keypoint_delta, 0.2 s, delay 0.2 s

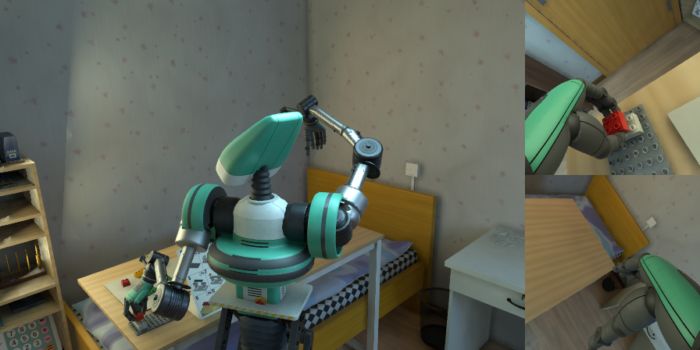R 183 384 1691, 0 100 0, 36 0 93, 96, tips 15 -12 123, 21 106 124, 4 106 125, -13 107 122, -28 104 102. L -512 920 1383, 0 100 1, 75 -1 67, 26, tips 15 -26 124, 23 -67 125, 6 -68 125, -10 -43 56, -22 -42 51. Base. Camera 971, -1 27 96, 100 4 0

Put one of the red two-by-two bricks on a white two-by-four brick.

R500500500 L505503499487501487508501510t502476492i498513496m500512496r500500500l500500500 B500500500
